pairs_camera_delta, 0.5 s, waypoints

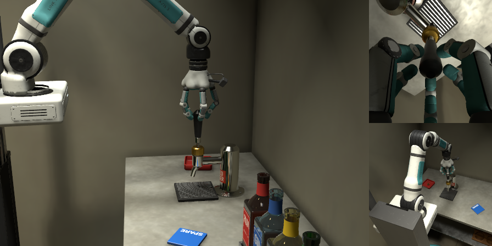R 44 -28 1440, 0 97 26, -100 -1 4, 39, tips 0 -28 146, 26 -8 146, 16 22 146, -16 23 146, -27 -9 146. Camera 623, 0 -97 -26

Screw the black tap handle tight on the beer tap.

position x=+0 y=+0 z=+0 rotation rx=+0.0 ry=+1.2 rz=+0.3 grip=-11 thumb thumb_x=+0 thumb_y=+5 thumb_z=+0 index index_x=-6 index_y=+1 index_z=+0 middle middle_x=-4 middle_y=-5 middle_z=+0 ring ring_x=+3 ring_y=-5 ring_z=+0 little little_x=+5 little_y=+1 little_z=+0
